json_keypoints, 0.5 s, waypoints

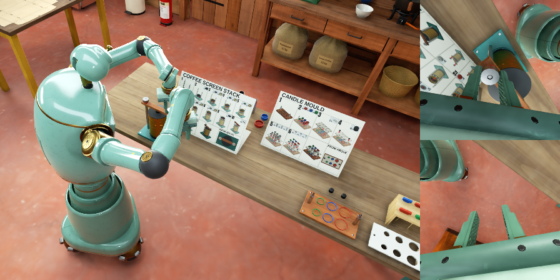R 412 -253 289, 0 0 -100, 100 -9 0, 40. L 437 -4 217, 1 0 -100, -98 19 -1, 28. Base. Camera 120 -1131 1290, 29 61 -74, 93 -37 7
{"right": {"points": [412.2, -253.1, 409.2, 382.7, -250.6, 289.1, 442.1, -256.2, 289.2]}, "left": {"points": [435.7, -3.5, 337.0, 413.3, 0.8, 216.7, 460.9, -8.4, 217.3]}, "base": [0.0, 0.0, 0.000]}

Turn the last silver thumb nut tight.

{"right": {"points": [411.4, -253.0, 409.3, 382.0, -250.6, 289.2, 441.4, -256.3, 289.3]}, "left": {"points": [434.1, -4.5, 337.8, 433.3, 5.3, 217.8, 438.3, -14.4, 217.9]}, "base": [-0.1, 0.1, 0.000]}
